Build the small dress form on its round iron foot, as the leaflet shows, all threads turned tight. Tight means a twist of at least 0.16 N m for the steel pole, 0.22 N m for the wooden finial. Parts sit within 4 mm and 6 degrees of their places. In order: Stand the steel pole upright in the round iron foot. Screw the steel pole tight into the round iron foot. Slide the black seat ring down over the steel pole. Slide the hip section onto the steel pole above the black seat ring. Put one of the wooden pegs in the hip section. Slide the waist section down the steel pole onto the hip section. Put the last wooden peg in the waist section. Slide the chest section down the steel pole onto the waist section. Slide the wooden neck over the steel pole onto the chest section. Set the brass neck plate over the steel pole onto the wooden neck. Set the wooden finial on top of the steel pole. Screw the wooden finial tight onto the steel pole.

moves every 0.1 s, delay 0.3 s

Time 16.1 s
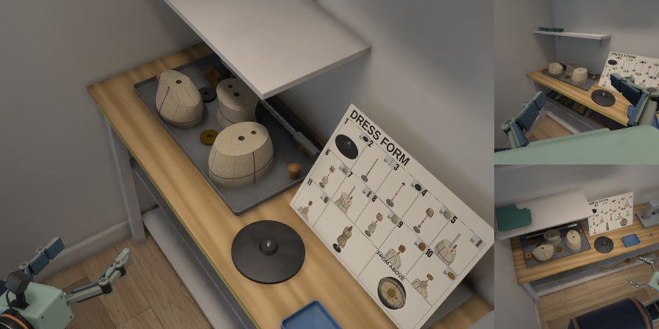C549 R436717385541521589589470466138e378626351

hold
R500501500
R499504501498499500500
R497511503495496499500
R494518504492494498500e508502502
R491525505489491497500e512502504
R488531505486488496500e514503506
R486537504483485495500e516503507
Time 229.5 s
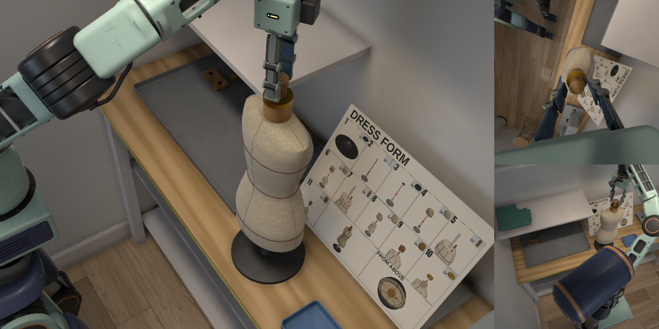C549 R513663433500600500529500596048e444625389

hold
R500500500
hold
R500500500500501500460
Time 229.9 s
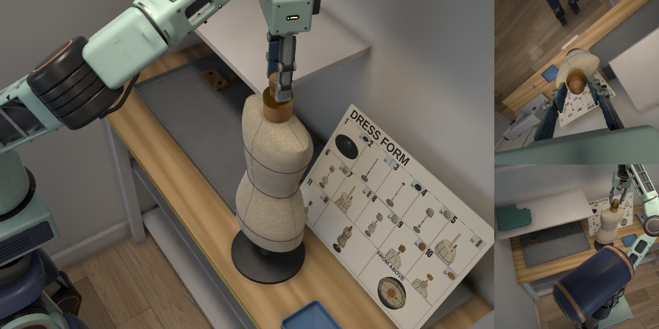C549 R513663433500600500480500598048e446628387

R500500500500500500460
R500500500500500500460
R500500500500500500460
hold
hold
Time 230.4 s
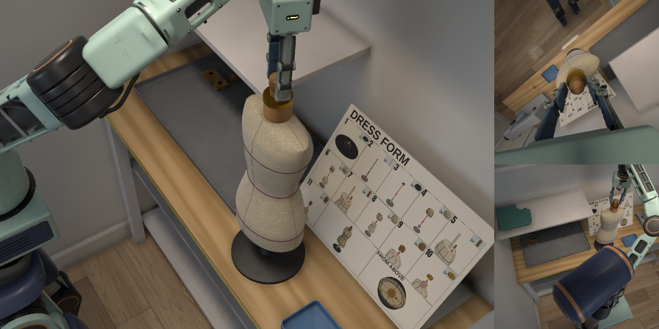C549 R513663433500600500480500598040e446628388

R500500500500513500500
R500500500500534500500
R500500500500549500500
R500500500500554500500
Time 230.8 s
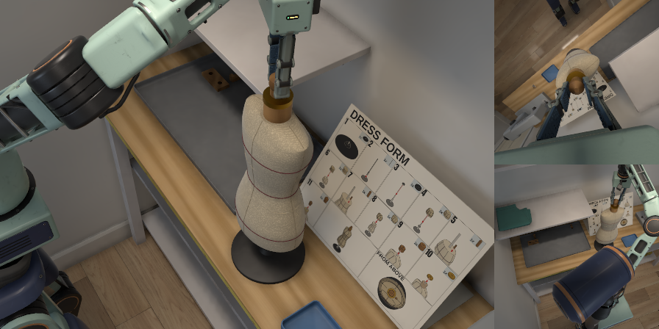C549 R513663433500600500480500598031e446628388

R500500500500555500500
R500500500500555500500
R500500500500554500500
R500500500499554500500
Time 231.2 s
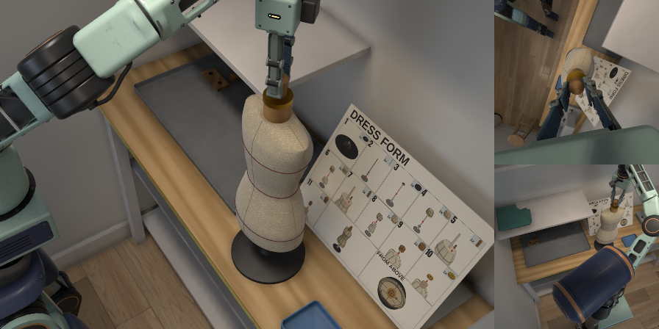C549 R513663434500600500543500590031e443624389

R500500500499554500500
R500500500500554500500
R500500499500554500500
R500500500500555500500
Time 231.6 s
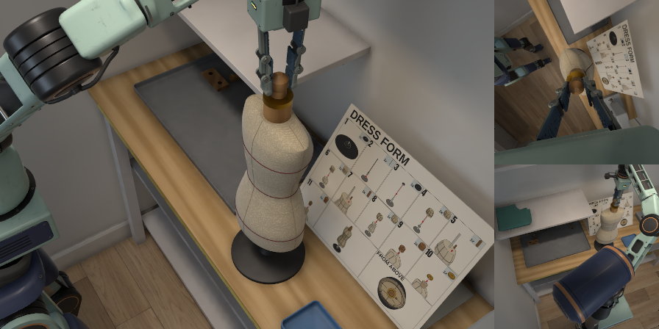C549 R513663434501600500596499529031e440619392

R500500500500554500500
R500500500500554500500
R500500500500555500500
R500500500500554500500
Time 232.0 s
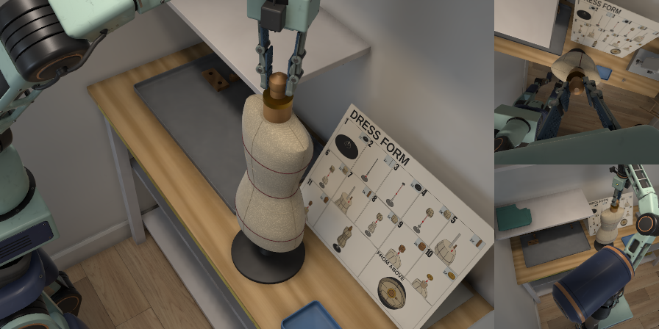C549 R513663434501600500586499450031e436615396

R500500500500555500500
R500500500500554500500
R500500500500554500500e497497505
R500500500500555500500e499499501
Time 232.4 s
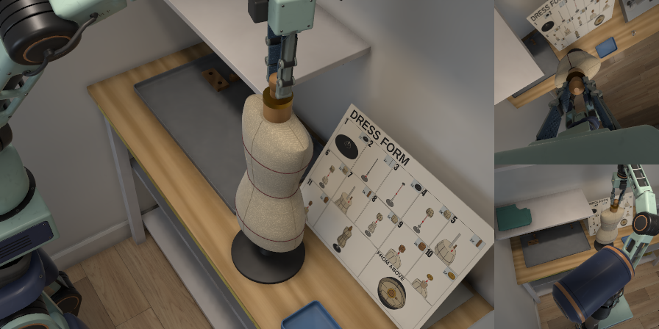C549 R513663434501600500522500402031e434612400

R500500500500555500500e499500500
R500500500500554500500e499500500
R500500500500554500500e500501499
R500500500500555500500
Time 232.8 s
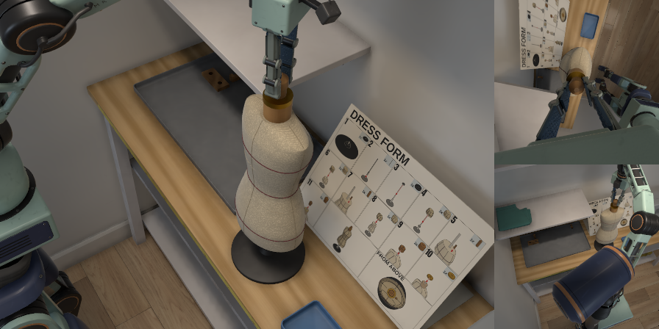C549 R513663434501600500443500418031e432611403

R500500500500555500500e499500500
R500500500500555500500
R500500499500542500500e498499502
R500500500500520500500
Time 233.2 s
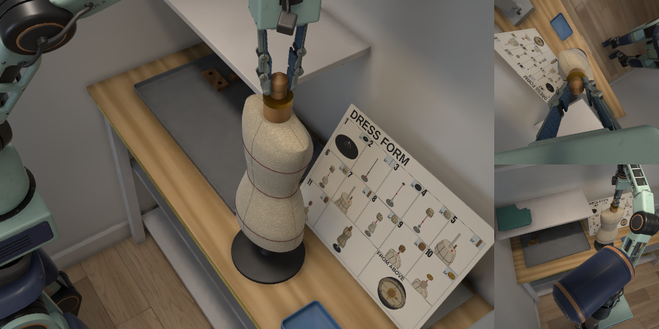C549 R513663434500600500401500485031e432611404

hold
R500500500
hold
hold
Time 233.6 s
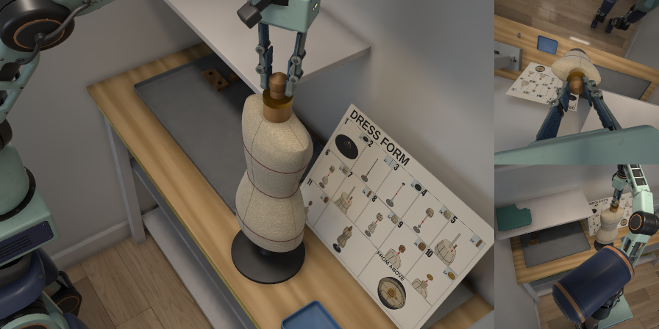C549 R513663434500600500410500543031e432611404

R500500500500500500517
hold
hold
hold
hold
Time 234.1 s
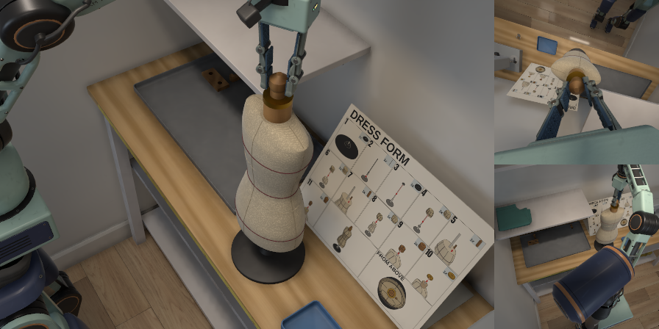C549 R513663434500600500410500543032e432611404

hold
R500500500500488500500
R500500500500466500500
R500500500500451500500
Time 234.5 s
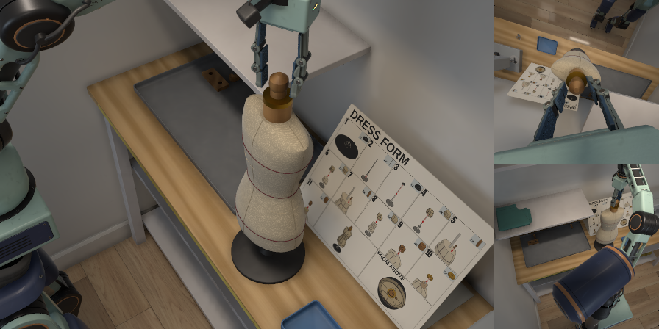C549 R513663434500600500410500543048e432611404

R500500500500447500500
R500500499500446500500
R500500500500445500500e506507488
R500501500500445500500
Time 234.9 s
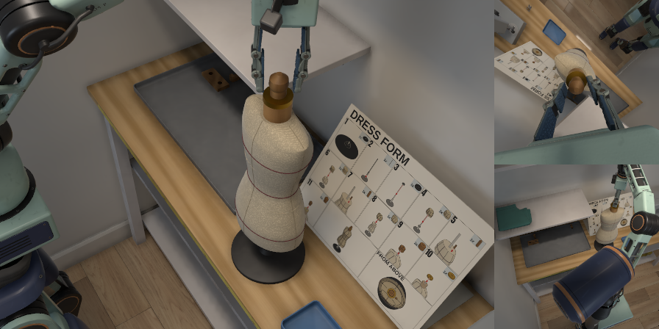C549 R513663434500600500400500491048e433611402

R500501500500446500500
R500500500500446500500
R500500500500446500500
R500500500500446500500
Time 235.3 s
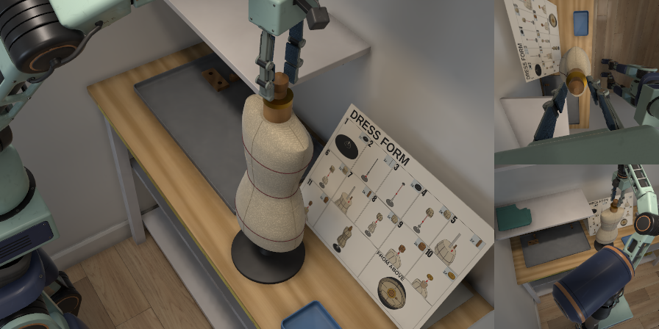C549 R513664433500600500439500420048e435614398

R500500500500446500500e509512490
R500500500500446500500
R500501500500445500500
R500500500500445500500
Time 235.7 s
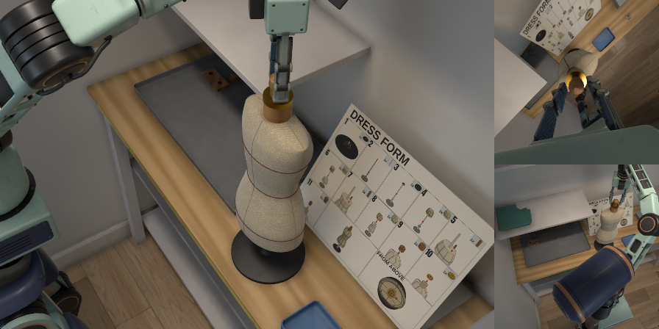C549 R513663434501600500517499401048e438617394

R500500500500446500500
R500500500500446501500
R500500500500446501500e505505499
R500500501500445500500
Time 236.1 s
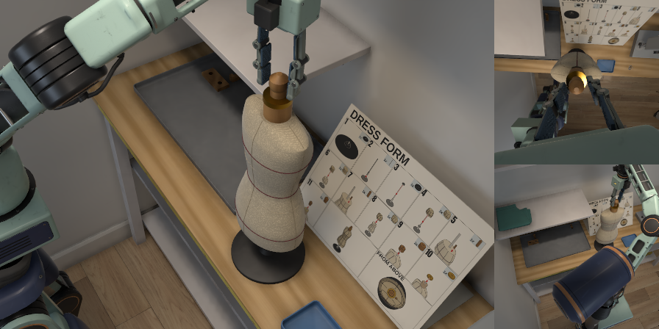C549 R513663433501600500584499446048e441622390

R500500501500445500500e500500500
R500501500500446500500
R500500500500446500500e499499500
R500501499500445500500e498498501
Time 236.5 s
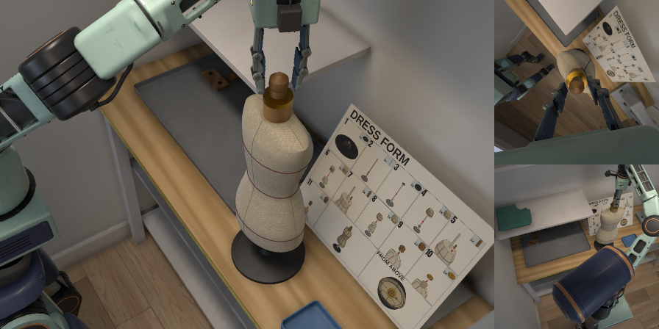C549 R513663434500600500597500525048e444625389

R500499500500445500500e499499501
R500500500500445500500
R501500500500446500500
R500500500500458500500
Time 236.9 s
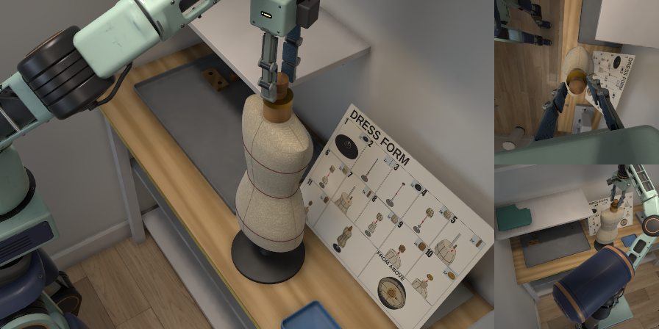C549 R513664433500600500548500588048e444625389

R500500501500479500500
hold
hold
hold
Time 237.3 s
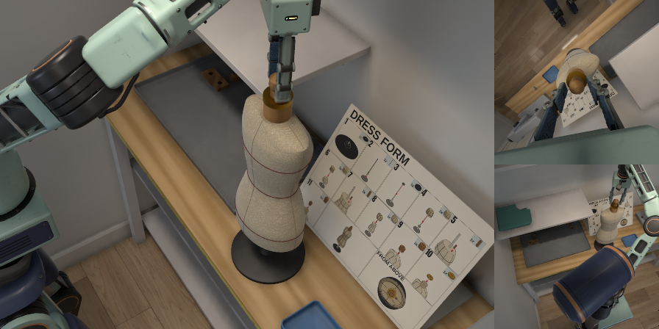C549 R513664433500600500481500598048e446628387

R500500499500500500460
R500500500500500500460
R500500500500500500460
R500500500500500500461
hold
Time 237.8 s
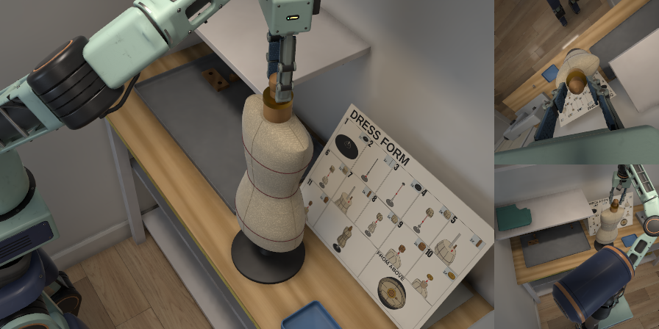C549 R513664433500600500480500598048e446628387

hold
R500500500500513500500
R500500500500535500500
R500500500500549500500
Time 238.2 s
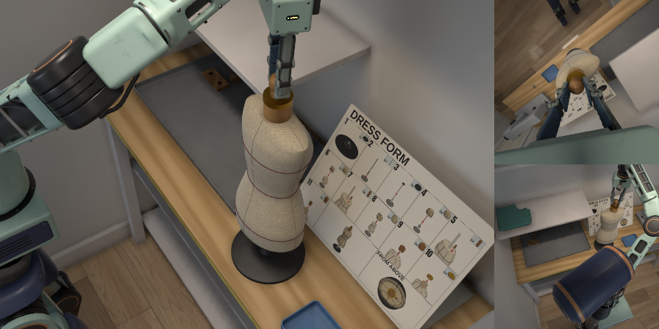C549 R513664433500600500480500598032e446628387

R500500500500553500500
R500500500500554500500
R500500500500554500500
R500500500500554500500
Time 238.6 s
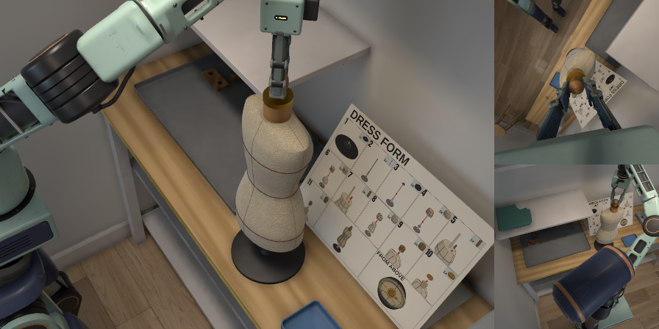C549 R513664434500600500524500597031e444625388

R500500500500555500500
R500500500500555500500
R500500500499554500500
R500500500499554500500
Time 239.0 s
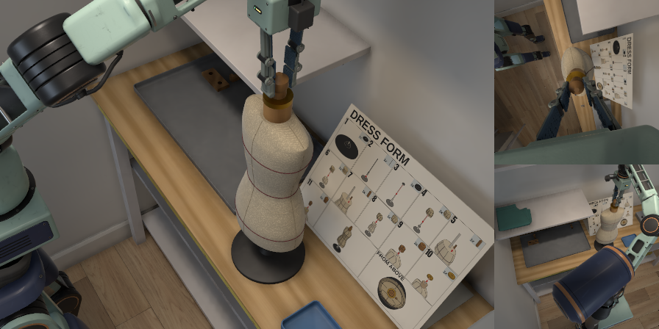C549 R513664434500600500587499549031e441621391

R500500500500554500500
R500500500500554500500
R500500500500554500500
R500500500500554500500
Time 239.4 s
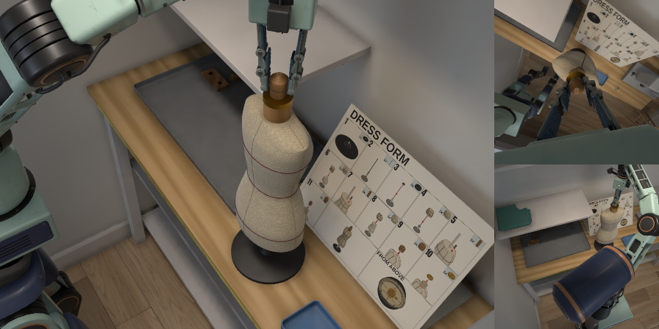C549 R513664434501600500595499469031e437617395

R500500500500554500500
R500500500500555500500
R500500500500554500500
R500500500500554500500e498498504
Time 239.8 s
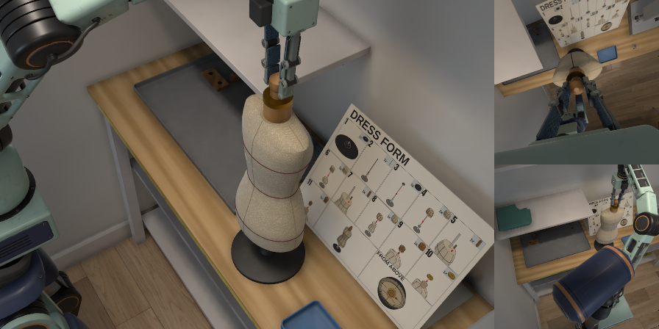C549 R513664434501600500542500409031e434613399

R500500500500554500500
R500500499500554500500e500500500
R500500500500554500500
R500500499500555500500e501501498
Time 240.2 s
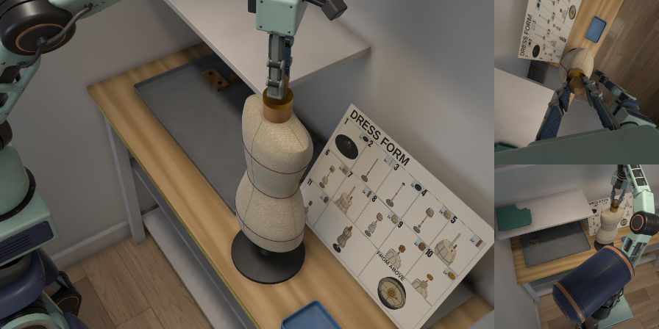C549 R513664434501600500461500408031e432611403

R500500500500555500500
R500500499500555500500e500501499
R500500500500554500500
R500500500500542500500
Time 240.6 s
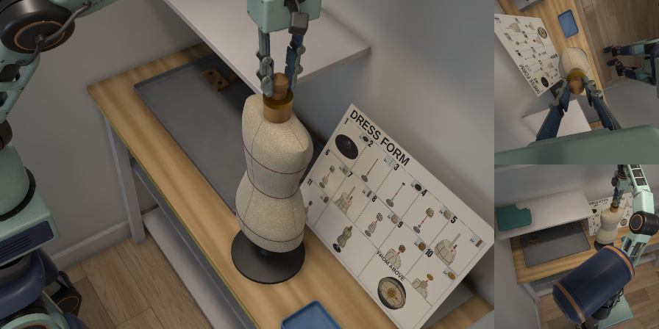C549 R513664434501600500406500465031e432611403

R500500500500521500500
hold
hold
hold
